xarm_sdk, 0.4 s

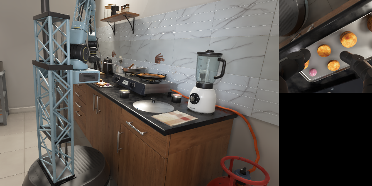R 389 335 931, 5 -5 -100, 70 71 -1, 57, tips 0 -42 176, 30 125 157, 0 39 178, -30 124 157. Base. Camera -464 -1168 1157, 68 69 -23, 72 -69 7
arm.set_servo_cartesian([388.5, 334.9, 930.5, -179.7, 4.0, 135.5])
arm.set_gripper_position(319)
arm.move_thumb(0.0, -41.6, 175.9)
arm.move_index(30.3, 124.9, 156.8)
arm.move_middle(0.0, 38.9, 178.4)
arm.move_ring(-30.3, 124.4, 157.0)
base.move(0.0, 0.0, 0.0)

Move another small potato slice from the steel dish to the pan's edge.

arm.set_servo_cartesian([405.0, 323.6, 884.8, -179.8, 3.2, 135.4])
arm.set_gripper_position(322)
arm.move_thumb(0.0, -41.5, 175.9)
arm.move_index(30.3, 125.5, 156.4)
arm.move_middle(0.0, 39.1, 178.4)
arm.move_ring(-30.3, 124.2, 157.3)
